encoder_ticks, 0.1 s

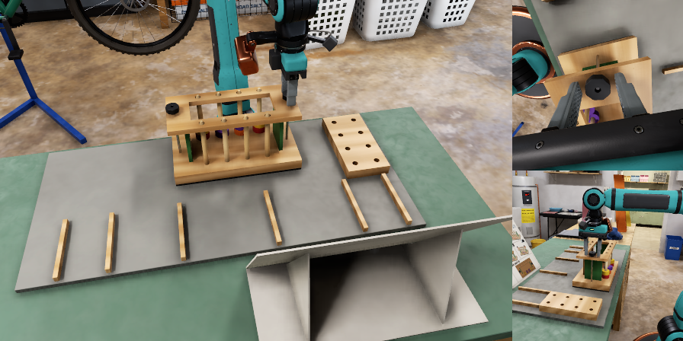R joints -19 -18 108 0 90 101, 452 132 181, 0 0 -100, 99 13 0, 44. Camera 1290 29 749, -72 2 -70, 4 100 -1
1835,1848,3272,2048,3070,3199,44

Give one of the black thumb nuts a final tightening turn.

1840,1845,3239,2048,3107,3151,44
